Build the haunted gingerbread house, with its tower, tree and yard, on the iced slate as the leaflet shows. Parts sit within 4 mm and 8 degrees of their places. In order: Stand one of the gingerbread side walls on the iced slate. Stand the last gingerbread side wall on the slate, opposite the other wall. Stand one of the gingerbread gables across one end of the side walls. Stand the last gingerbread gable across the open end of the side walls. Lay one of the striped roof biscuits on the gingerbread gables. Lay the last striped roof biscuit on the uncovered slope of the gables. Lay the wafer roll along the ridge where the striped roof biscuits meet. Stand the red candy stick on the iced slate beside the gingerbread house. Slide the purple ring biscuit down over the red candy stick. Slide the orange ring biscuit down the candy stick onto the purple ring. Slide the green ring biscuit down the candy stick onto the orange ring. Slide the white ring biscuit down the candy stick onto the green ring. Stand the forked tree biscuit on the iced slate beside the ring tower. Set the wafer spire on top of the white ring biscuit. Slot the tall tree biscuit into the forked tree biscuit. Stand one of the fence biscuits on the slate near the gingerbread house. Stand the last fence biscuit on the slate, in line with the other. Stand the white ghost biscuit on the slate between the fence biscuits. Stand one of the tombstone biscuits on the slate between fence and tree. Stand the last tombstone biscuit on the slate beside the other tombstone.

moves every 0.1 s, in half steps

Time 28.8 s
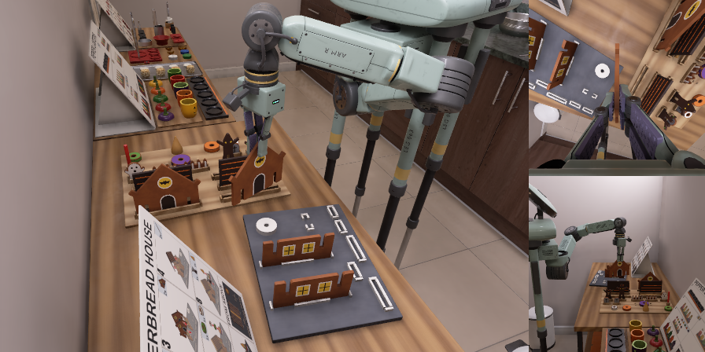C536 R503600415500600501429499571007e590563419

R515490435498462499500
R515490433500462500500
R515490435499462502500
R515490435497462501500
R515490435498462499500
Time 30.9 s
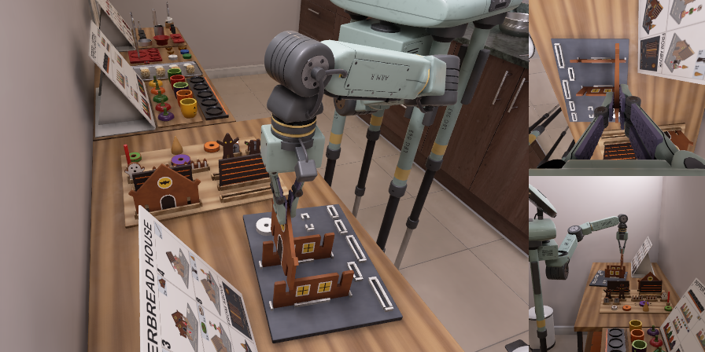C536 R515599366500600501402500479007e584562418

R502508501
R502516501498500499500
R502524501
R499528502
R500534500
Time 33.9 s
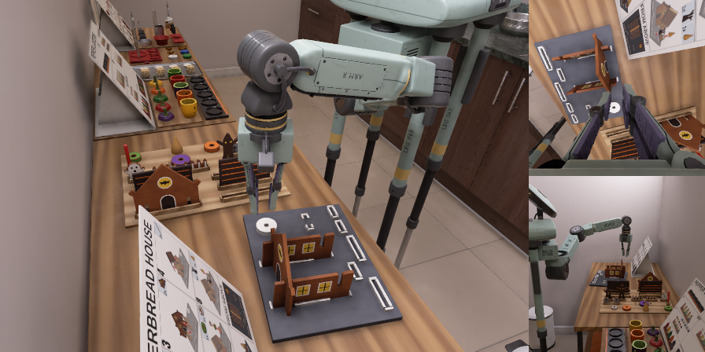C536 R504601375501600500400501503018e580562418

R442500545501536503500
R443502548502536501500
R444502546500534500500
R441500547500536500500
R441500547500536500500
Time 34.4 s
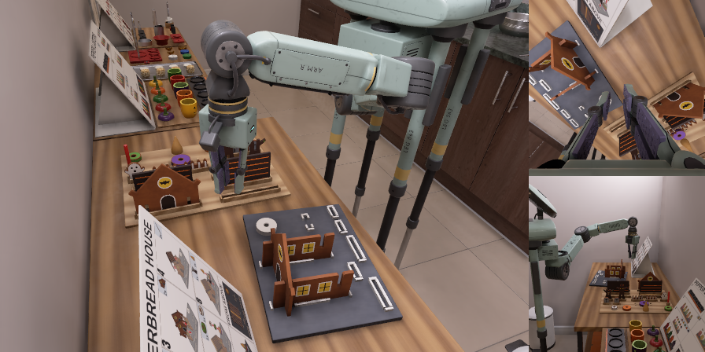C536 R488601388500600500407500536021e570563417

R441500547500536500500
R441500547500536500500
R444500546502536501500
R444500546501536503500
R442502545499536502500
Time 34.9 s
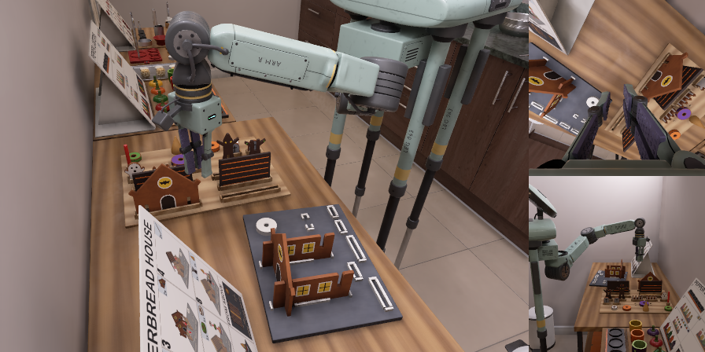C536 R473601401500600500424500565021e558564418

R441502547500536500500
R444502546500536500500
R444500546502536501500
R444500546502536501500
R446500543500534500500
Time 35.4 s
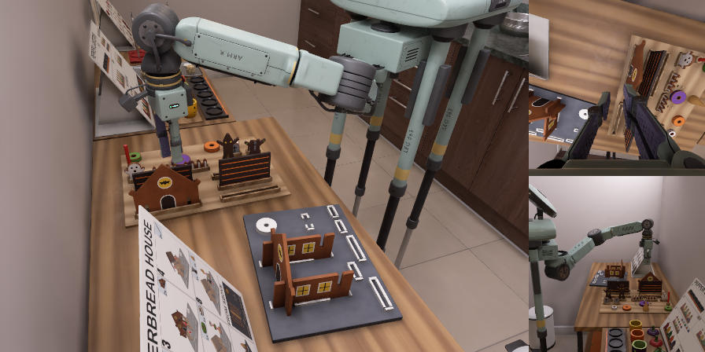C536 R457601413500600501451499587021e543566421

R453502536499530502500
R467508526499520502500
R479518517500512500500
R490526508500506500500
R495530504
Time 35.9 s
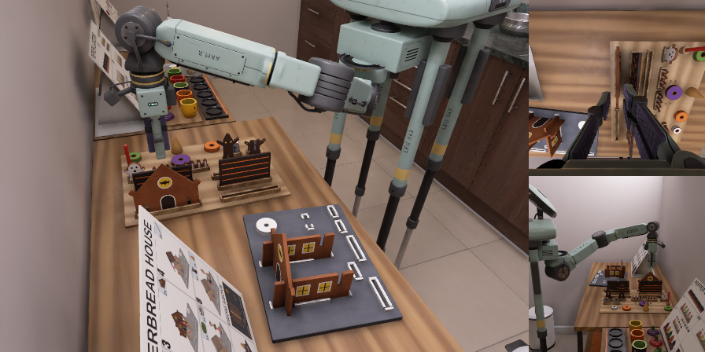C536 R449604420501600500467500594021e535568424

R500520500
hold
hold
hold
R500514500
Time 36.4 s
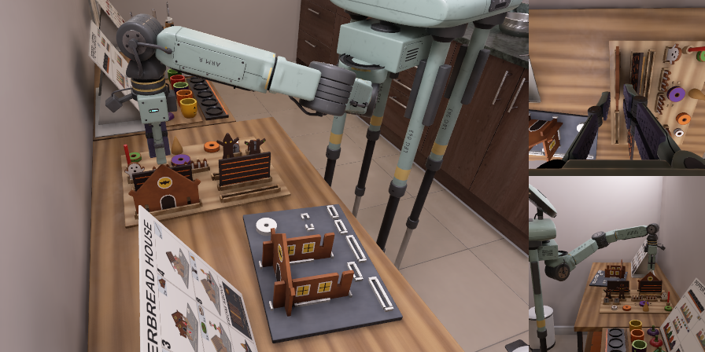C536 R449607420500600500467500594021e536569423

R500528500
R500544500
R500550500
R500540500
R500526500
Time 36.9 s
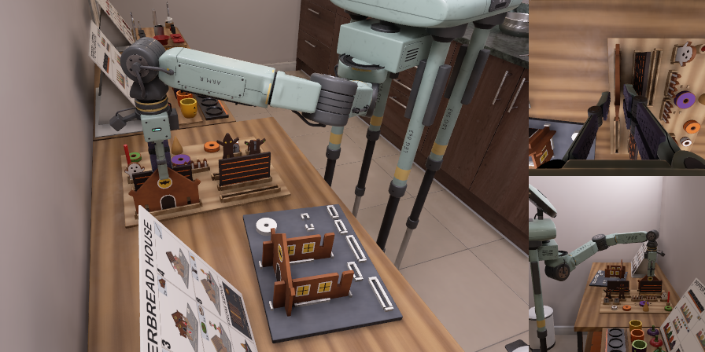C536 R449618420500600500467500594021e537573420

R500512500
hold
hold
R501500503500500500487
hold
R500498500
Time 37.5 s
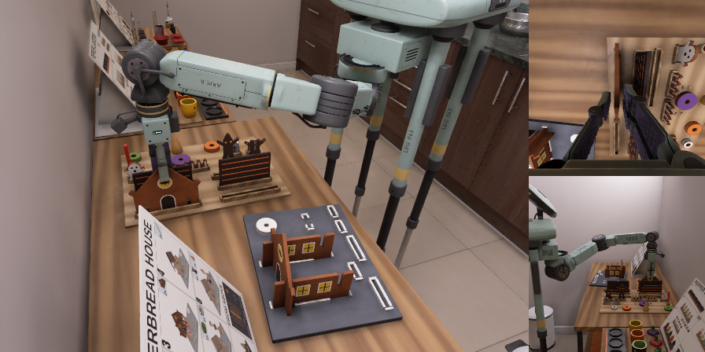C536 R449619420500600500467500594020e537574420

hold
R500500500
hold
hold
hold
R500484500
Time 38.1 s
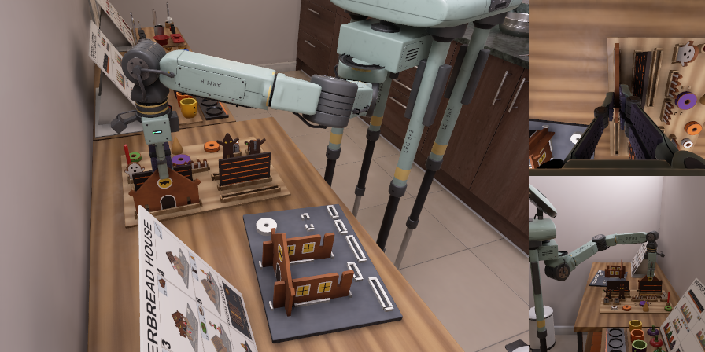C536 R449619420500600500467500594007e537574420

R501464498
R512442494
R524434487500502500500
R531446483499514502500
R536472483500526500500
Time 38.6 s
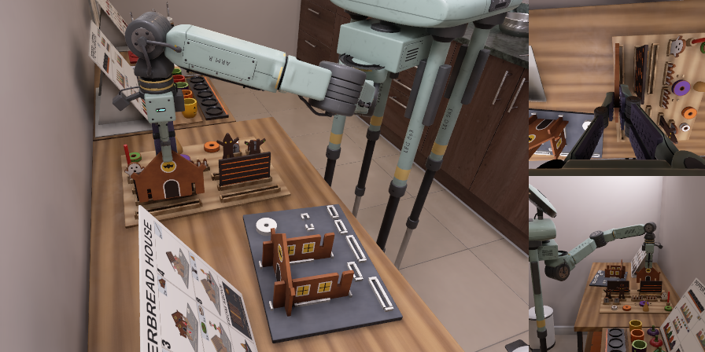C536 R454605417500600500474500596007e540568421

R550482474500534500500
R563482466500538500500
R571478461500538500500
R569478463501538498500
R568480465501538498500
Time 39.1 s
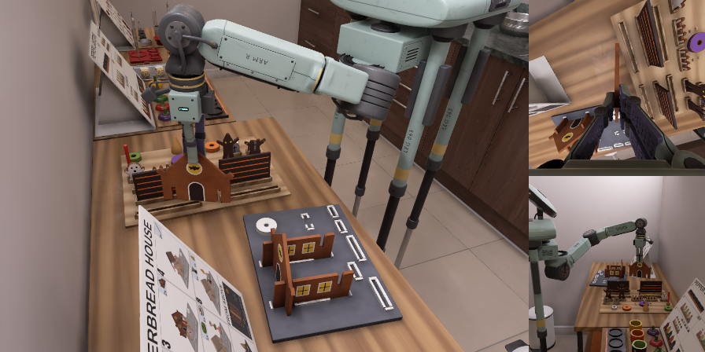C536 R471600408499600500509500600007e555568417

R572480462501538498500
R569480463500536500500
R569480463500538500500
R569480463501538498500
R572478462499538497500e550494501
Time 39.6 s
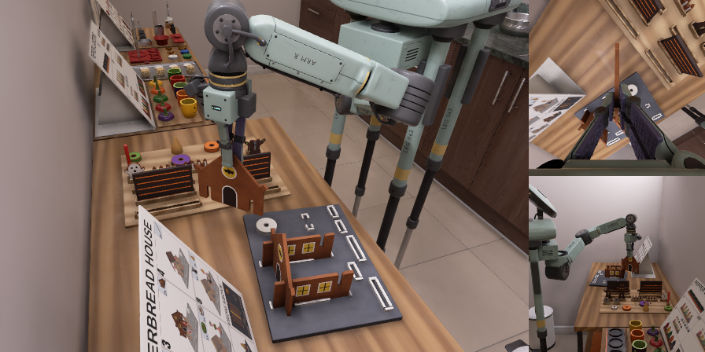C536 R489595399499600500540500592007e571569414

R569478463498536499500e553484508
R569478463500538500500e553488508
R571478461501538498500
R569480463501538498500
R569480463500538500500e547488513
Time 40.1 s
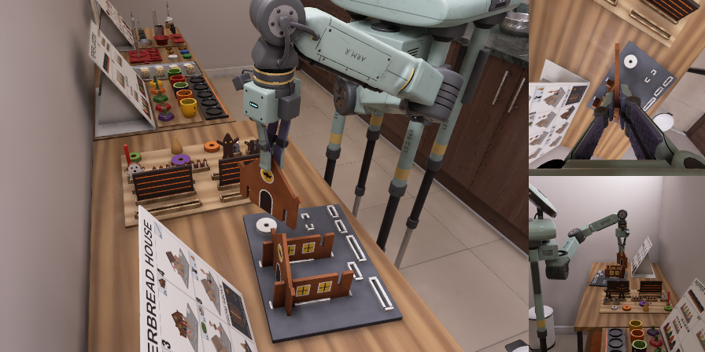C536 R510589388499600500572500569007e585567416

R572480462500538500500e546482517
R571478464498538499500e540490513
R567480463498538499500e535492512
R563484466500538500500e531488514
R553488473501536498500e524488514
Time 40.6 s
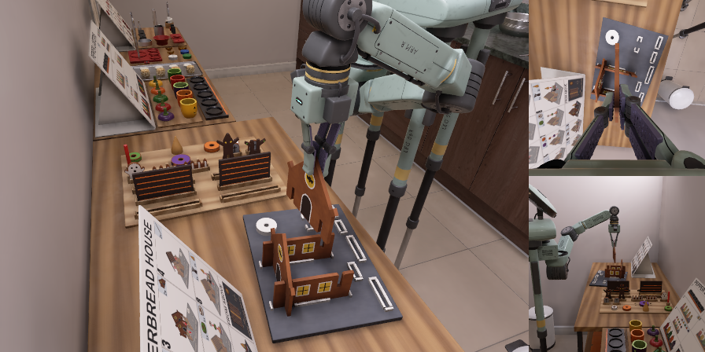C536 R528584378499600500592501540007e596564420

R538494480499536497500e518492510
R527500485498532499500e515498506
R534516482500520500500
R542530478
R534548482500502500500
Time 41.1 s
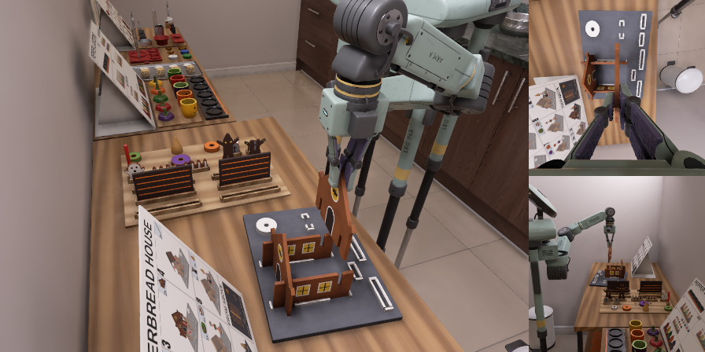C536 R538588373500600500598500521007e602565421

R520556489
R509552494
R503542499
R499522502
hold
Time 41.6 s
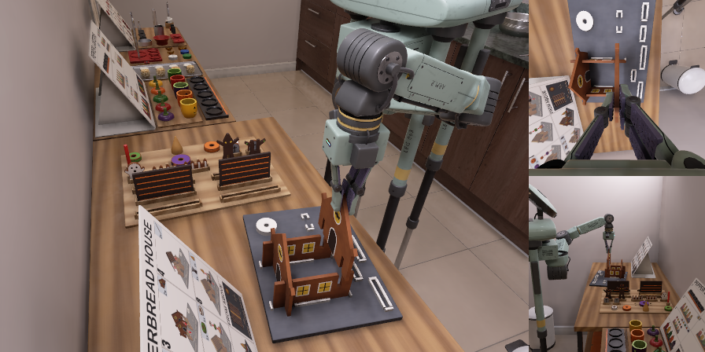C536 R539599372500600500598500521007e607572420

hold
hold
hold
R498508499e501494503
R499518497e504492505
R499524497e507494505
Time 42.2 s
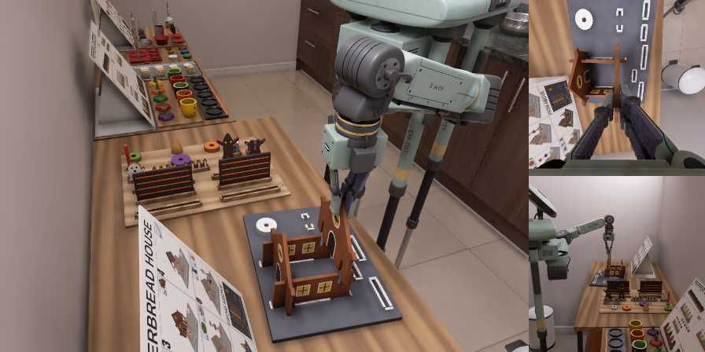C536 R539601372500600500598500521007e608571421

R500526500e509498504
R500534500e509506501
R500538500
R500538500
R500534500
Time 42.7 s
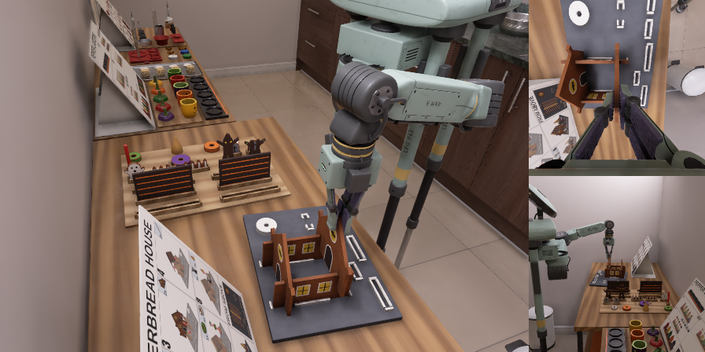C536 R539611372500600500598500521007e610573421

R500536500
R500540500
R500532500
R502516501
hold
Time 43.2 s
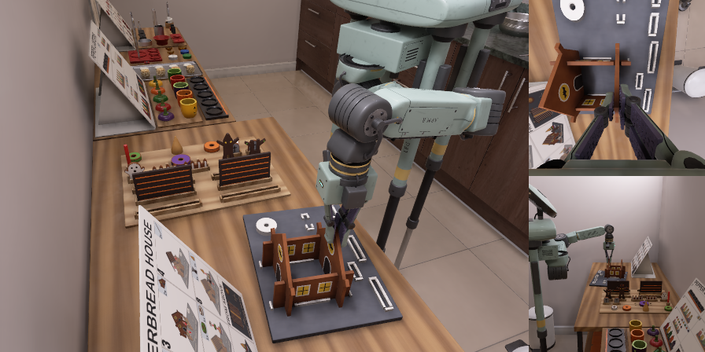C536 R539618372500600500598500521007e612577421

R500502500500500500511
hold
hold
hold
hold
hold
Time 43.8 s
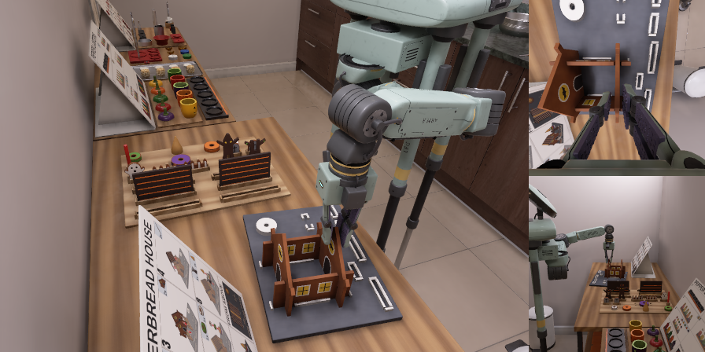C536 R539618372500600500598500521018e612578421

R500482500
R499464502
R495440507
R493426514500498500500
R487440525500492500500
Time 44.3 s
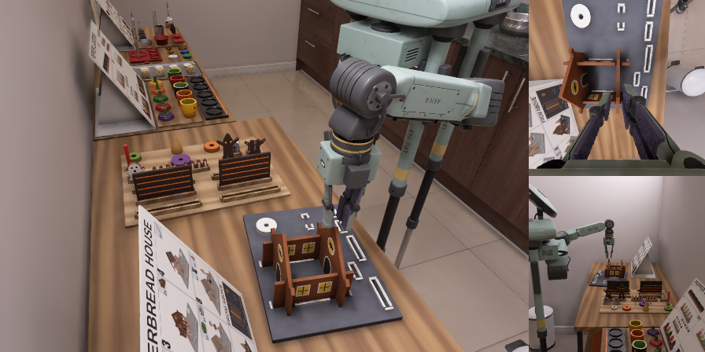C536 R538606373500600500598500521018e610572422

R483466532500486500500
R480486532502478501500
R479494534503468502500
R477502545503464502500
R472506551502464504503
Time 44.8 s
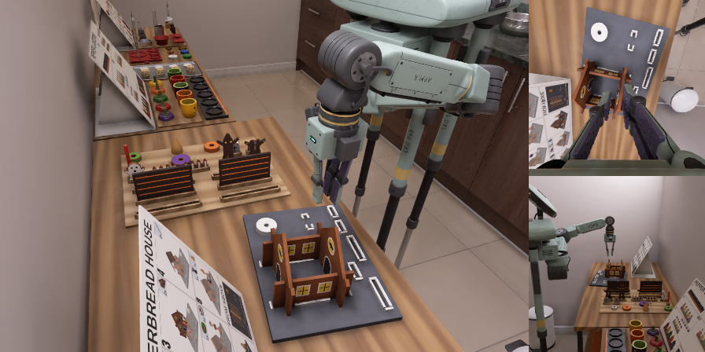C536 R533602383499600501590501543018e610567424

R467506558502464504500
R466506559502464504500e502508497
R469506559502464504500e499510494
R469506556502464504500
R466506559503462502500e496492502
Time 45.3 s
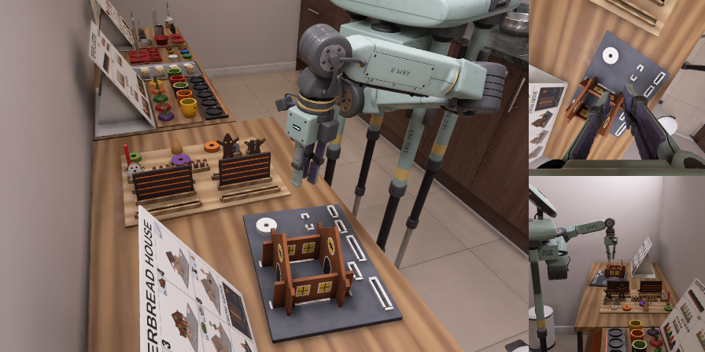C536 R524603399495600501570503571021e610566424

R468506560503462502500e491508492
R466506559502462504500e491506492
R467506558502464504500e491494499
R468506560502464504500e486500493
R466506559502464504500e482504490
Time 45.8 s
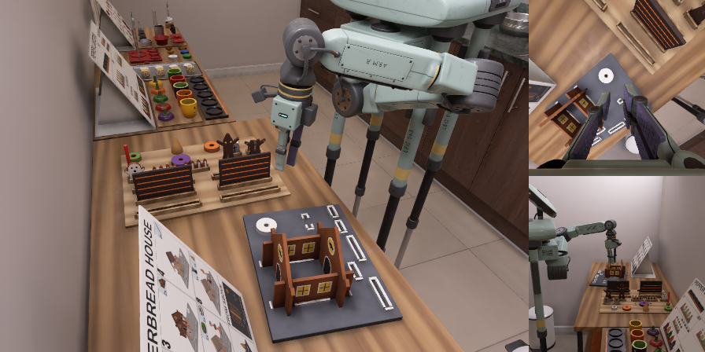C536 R515605415492600500541504591021e607566423

R467506558503462502500e480500491
R467506558503462502500e475504487
R467506558502464504500e471506485
R466506559502464504500e466510482
R467506558502464504500e463506484
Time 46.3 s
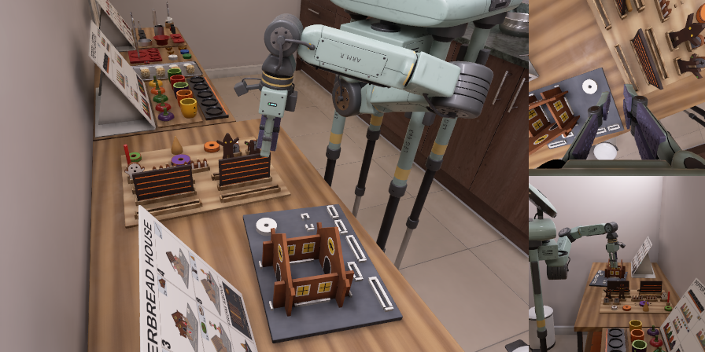C536 R507607429490599498511503599021e600567420

R467506558502462504500e460508484
R467506558502462504500e456504487
R471506553503464502500e456506487
R478506538503468502500e468500493
R487510525502472504500e486494500
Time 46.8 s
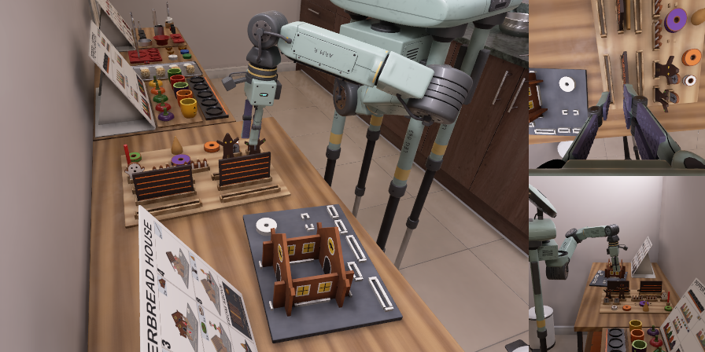C536 R498608445488599496474501597021e588567416

R489524524501482503500e485504494
R487540525e469532481
R489546519e475540480
R495538507
R500520500
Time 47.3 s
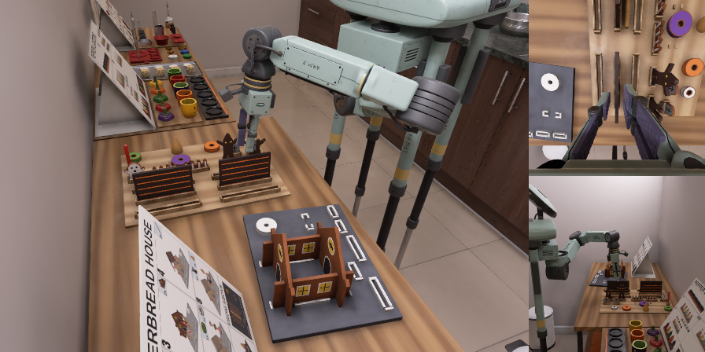C536 R496617450487599495467500594021e583573414

hold
hold
hold
R498516499
R496532499
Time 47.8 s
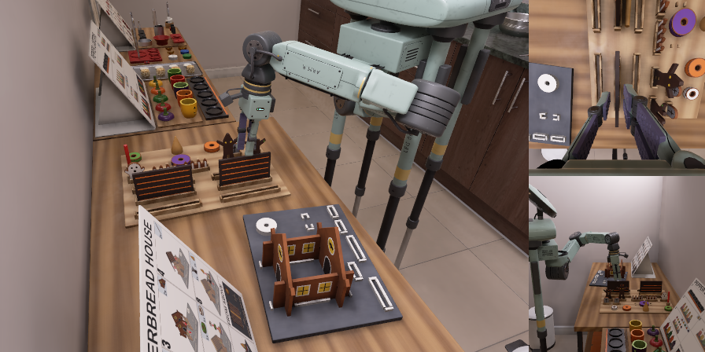C536 R495621450487599495467500594021e584573413

R494548498
R494554498
R496546499
R496528499
R498512499
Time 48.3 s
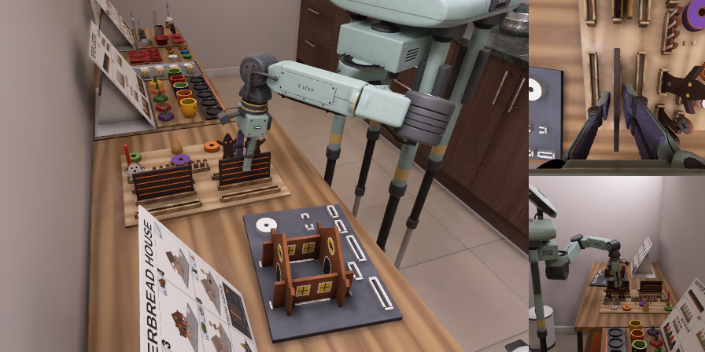C536 R494631449487599495467500594021e582578412

hold
hold
R500500500500500500487
R500500500
hold
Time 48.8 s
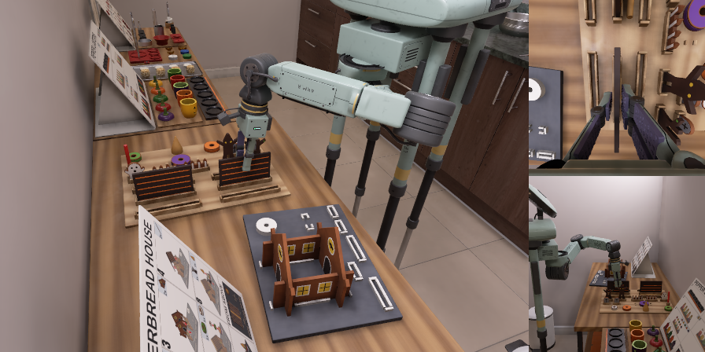C536 R494632449487599495467500594011e583578412

hold
hold
hold
R500482500
R501464498
R504440491
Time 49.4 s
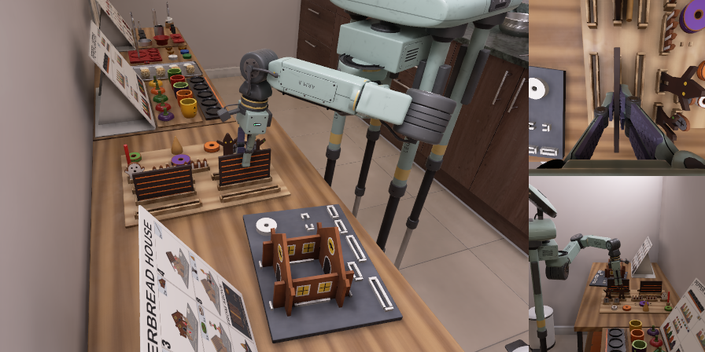C536 R494628449487599495467500594007e583576412

R508426478503500499500
R516436460511502502500
R524458441520504506500
R533478421524504507500
R538486410525504505500
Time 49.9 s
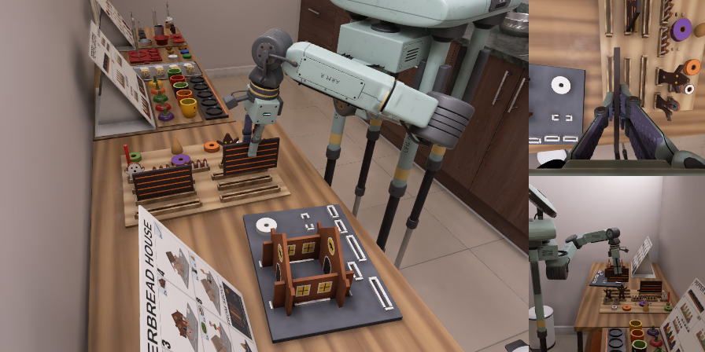C536 R498614439484599506469489594007e594581413

R540490406525504505500
R540492404526504508500e541542504
R541492402526504508500e539516510
R542490405525504505500e528488512
R540488406524504507500e513476509
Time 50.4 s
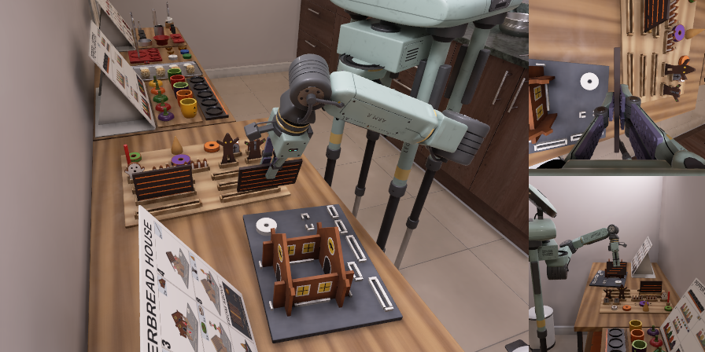C536 R510611411478592533475462589007e604589414

R541488402524504507500e499476504
R540490404524504507500e484470501
R538490407524504507500e469470496
R539488405524504507500e449472489
R536490409523504506500e431480484
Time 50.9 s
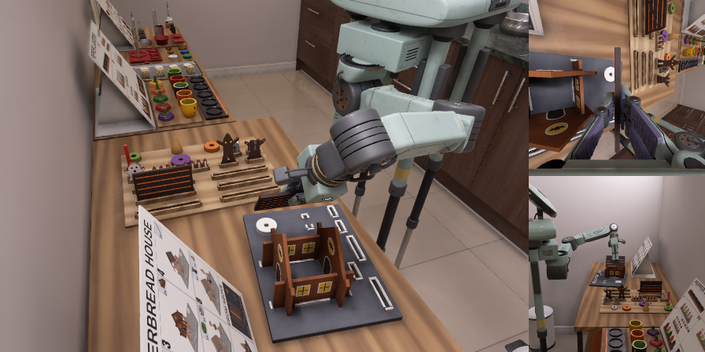C536 R522608384473579555482440578007e599582414

R527500433517504504500e435474489
R516510460511502502500e451462500
R508522481e476476500
R503528492e495500497
R499522497e501504498
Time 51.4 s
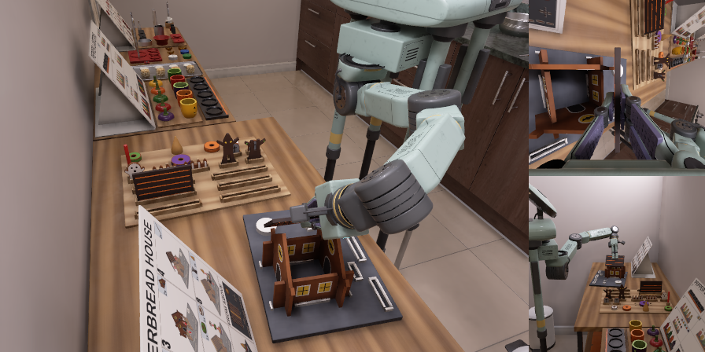C536 R526612374472573563485432572007e588577413

R500508500
hold
hold
hold
R500508500
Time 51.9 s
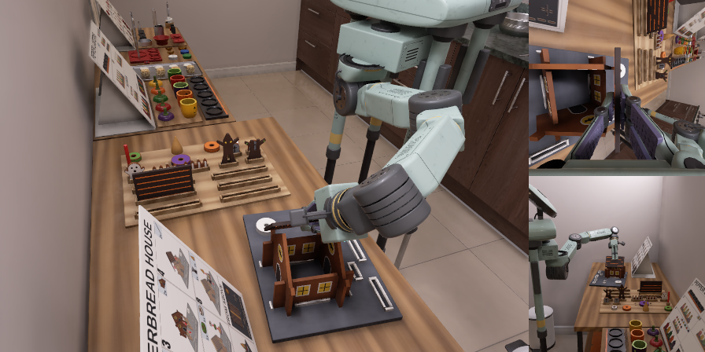C536 R526613373472573562484432572007e589577413

R502516501502502501500
R503516499
R501512498
hold
R500502500500500500503
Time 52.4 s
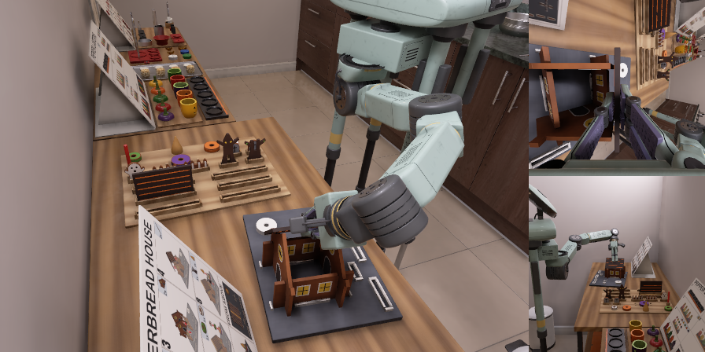C536 R526616373472572563485432572007e589579412

hold
hold
hold
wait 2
R500490493499496504500
R503480482499492509500
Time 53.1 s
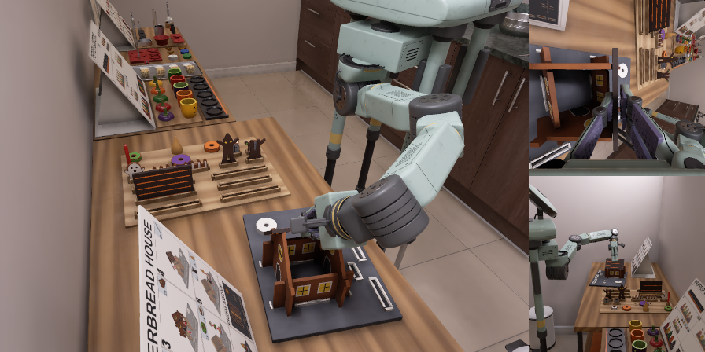C536 R526615373471572563485432572010e589579412

R505470472496486512500
R504462466497484515500
R506456467497486515500
R501458477496488512500
R491466496
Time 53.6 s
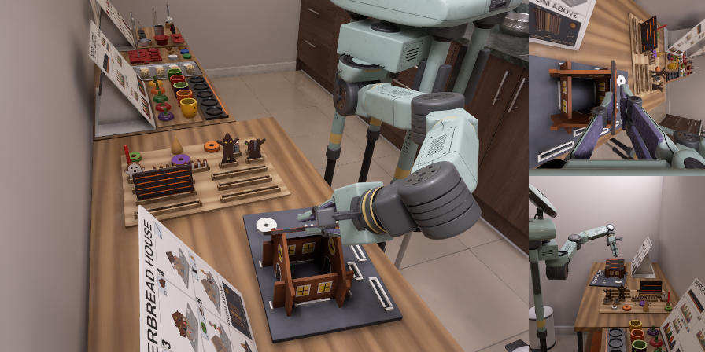C536 R527605365455569556485432572010e590578413

R474472516496498499500
R449488538490500493500
R434502554485500487500
R424508564483500486500
R421508565483500486511e501470513
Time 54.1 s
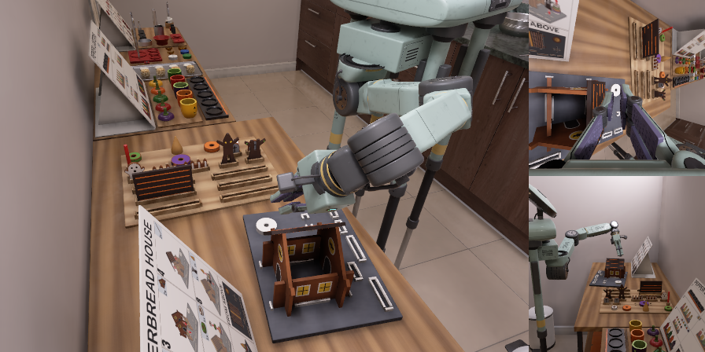C536 R513603376460578548480441578010e593570416

R418510565481500485500e490492500
R418508565481500485500e480510491
R417508567482500487500e469512488
R417508567482500487500e458504490
R418508565483500486500e446506490
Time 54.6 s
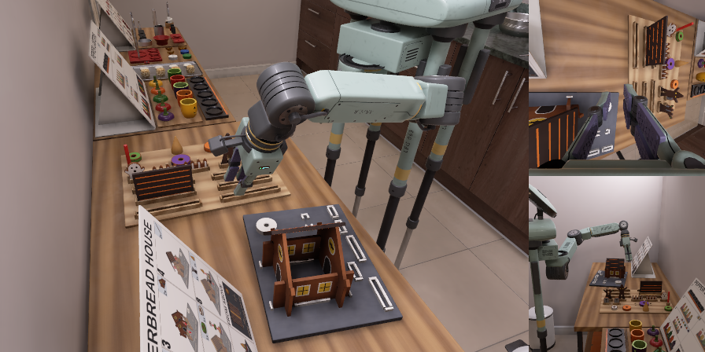C536 R491605394472590534473459587021e586570415

R420508564483500486500e434498493
R420508564483500486500e427498496
R420506566483500486500e421494501
R420508566483500486500e412500505
R421508565483500486500e409496512
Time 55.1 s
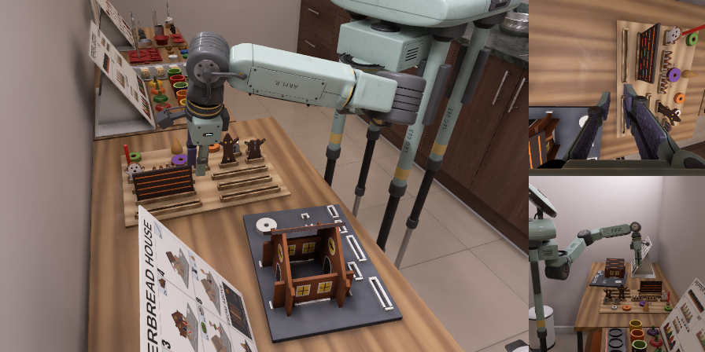C536 R469607412485597519468477592021e565569414

R417508567482500487500
R420508564482500487500
R426508558481500485500
R437512549481500485500
R451526539
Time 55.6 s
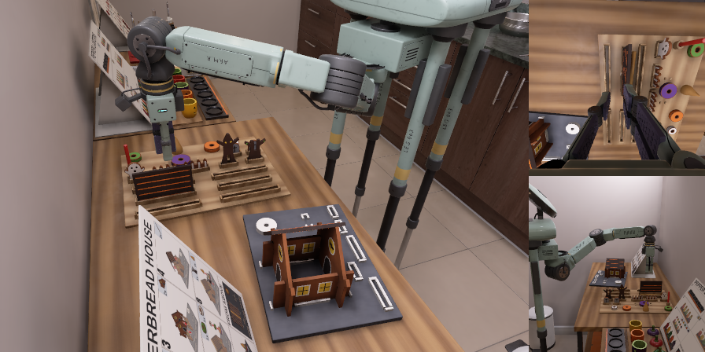C536 R449610428499600502467498594021e538565424

R468540529496500499500
R485544511
R495538504
R500522500
hold
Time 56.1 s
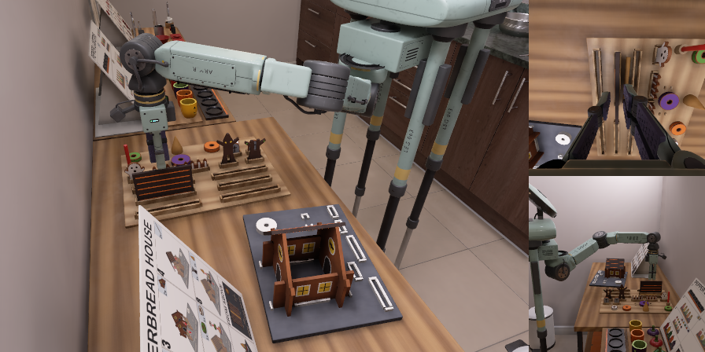C536 R444619432500600500467500594021e534568424

R500500500
hold
R500502500
R500514500
R500530500
R502546501
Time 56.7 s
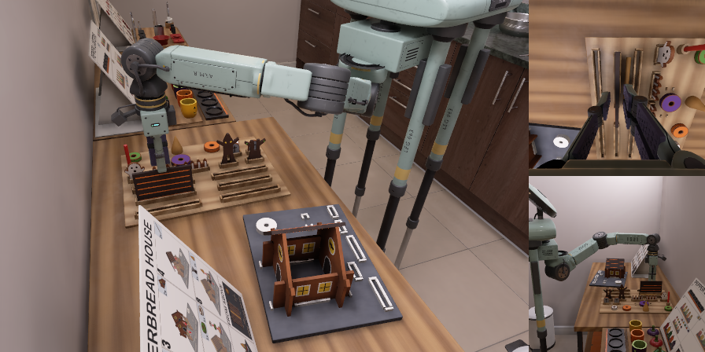C536 R444622432500600500467499594021e534570423

R502552501
R499542502
R500526500500502500500
R500512500
hold
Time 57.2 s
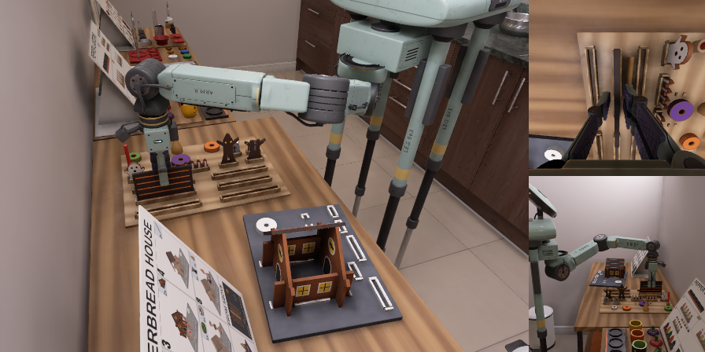C536 R444632432500600500467500595021e534574421

hold
R499500502500500500487
hold
hold
hold
